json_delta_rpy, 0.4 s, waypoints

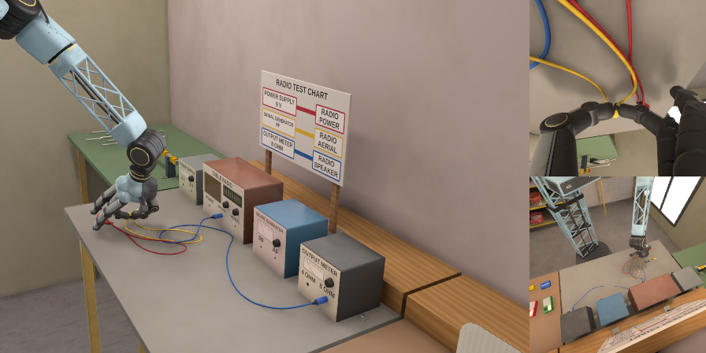R 768 87 31, 16 44 -89, -79 59 15, 3, tips 0 -17 159, 30 95 176, 0 10 162, -30 97 176. Camera -293 -934 680, 83 44 -34, 48 -88 3

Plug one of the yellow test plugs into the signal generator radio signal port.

{"arm": {"position": {"x": -11.3, "y": -38.0, "z": 18.9}, "rotation": {"roll": 0.8, "pitch": 0.9, "yaw": -8.6}, "grip": 0.00, "thumb": {"thumb_x": 0.0, "thumb_y": 15.1, "thumb_z": -9.5}, "index": {"index_x": 0.0, "index_y": -0.9, "index_z": 0.2}, "middle": {"middle_x": 0.0, "middle_y": -24.6, "middle_z": -17.6}, "ring": {"ring_x": 0.0, "ring_y": -1.2, "ring_z": 0.7}}}
